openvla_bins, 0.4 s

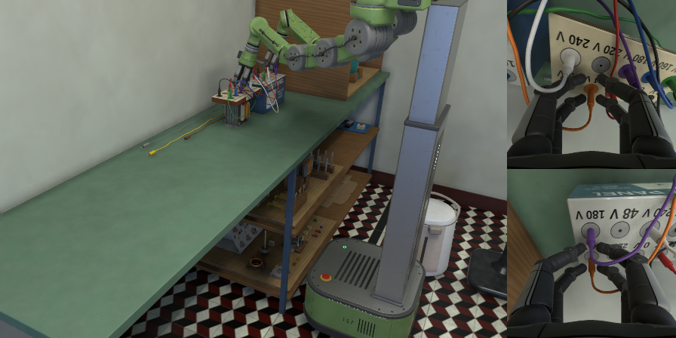R 83 -498 2313, -29 80 53, -46 37 -81, 14, tips 18 -15 146, 18 15 146, -18 16 146, -18 -16 146. L -60 -377 2068, -33 83 45, -22 39 -89, 15, tips 19 15 147, 18 -16 146, -18 -16 146, -18 15 146. Base. Camera 742, 3 -90 -44

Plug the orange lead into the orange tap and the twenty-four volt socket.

127 112 121 131 129 127 29 128 128 128 128 128 128 128 128 128 128 128 128 127 108 121 135 129 126 29 127 128 128 128 128 128 128 128 128 128 128 128 128 128 128
